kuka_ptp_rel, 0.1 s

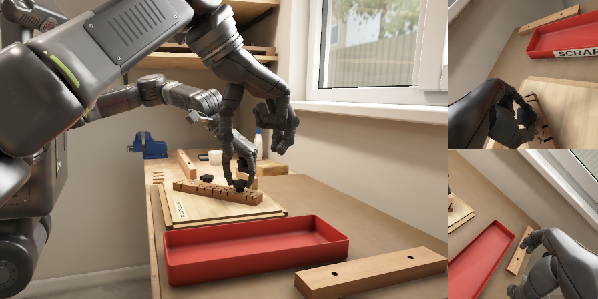R joints 114 83 -72 112 -91 92 -151, 401 -406 255, 0 0 -100, 100 0 0, 66, tips 15 6 124, 24 88 126, 6 87 125, -10 40 66, -21 39 60. L joints 110 9 -103 86 86 -49 36, 505 -117 108, 0 0 -100, -67 74 0, 21, tips 14 -21 124, 16 -70 125, 7 -44 68, -10 -41 61, -21 -40 55. Torso joints 258. Base. Camera 204 -804 332, 35 92 -18, 94 -35 0

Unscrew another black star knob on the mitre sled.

R: PTP_REL {A1 0.03, A2 -0.03, A3 0.03, A4 -0.05, A5 0.01, A6 0.04, A7 -0.02}
R: GRIP(66.8)
L: PTP_REL {A1 0.75, A2 -2.69, A3 -0.16, A4 -0.23, A5 -3.61, A6 -6.72, A7 13.51}
L: GRIP(6.3)
L: SET_thumb({thumb_x -0.2, thumb_y 7.8, thumb_z 2.0})
L: SET_index({index_x -0.8, index_y -7.2, index_z 2.0})
L: SET_middle({middle_x 0.0, middle_y 0.0, middle_z -1.0})
L: SET_little({little_x 0.1, little_y -0.3, little_z -1.3})
